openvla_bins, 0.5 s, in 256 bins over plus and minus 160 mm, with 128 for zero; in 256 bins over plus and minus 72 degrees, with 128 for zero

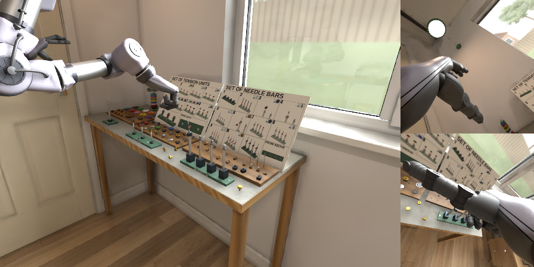R -111 -66 783, 5 96 29, 91 -17 39, 0, tips 123 19 42, 20 31 88, 5 33 82, -11 38 59, -27 36 54. L -621 -358 1039, 58 9 81, -35 92 14, 96, tips 15 12 123, 26 -105 124, 5 -106 125, -16 -106 122, -40 -102 103. Base. Camera 434, 1 -94 -35

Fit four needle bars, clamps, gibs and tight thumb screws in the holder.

128 128 128 128 128 128 0 128 128 128 128 128 128 128 128 128 128 128 128 128 128 128 128 128 128 128 128 128 255 128 128 128 128 128 128 128 128 128 128 128 128 128 128 128 192 201 99
